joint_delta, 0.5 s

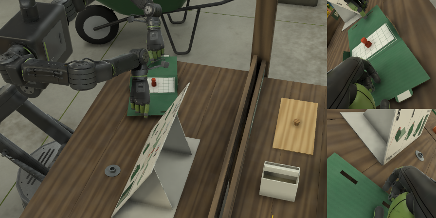R joints 100 12 -110 87 -99 102 -36, 505 -95 17, -1 3 -100, 32 -95 -3, 19, tips 17 24 106, 16 73 109, 6 44 75, -10 40 66, -21 39 60. L joints 104 72 -115 108 119 -49 -50, 424 260 13, 1 -2 -100, -32 95 -2, 20, tips 17 -21 108, 17 -69 108, 6 -43 75, -10 -40 66, -21 -39 59. Torso joints 312. Base. Camera 1008 -1416 1248, -23 72 -65, 96 28 -4

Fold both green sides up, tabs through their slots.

R595393448460576558509485t500500500i502490495m500500500r500500500l501500500 L616402466503449407658485t500491496i500500500m500500500r500500500l500500500 B500500500
